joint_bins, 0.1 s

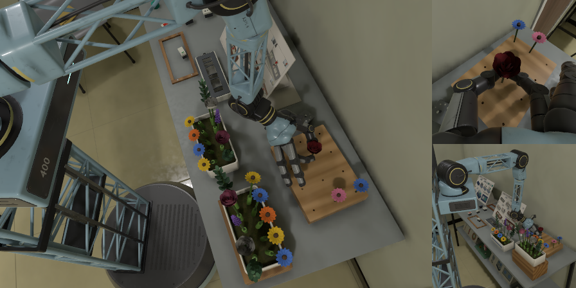R joints -26 86 5 97 55 -58 87, 699 169 111, 69 -37 -62, -45 -89 3, 11, tips 0 -18 176, 30 117 164, 0 16 178, -30 117 163. Torso joints 886. Camera 568 -251 1094, -16 42 -90, 99 4 -16

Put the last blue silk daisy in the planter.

127 127 129 131 129 126 129 21 128 128 128 128 128 128 128 128 128 128 128 128 128
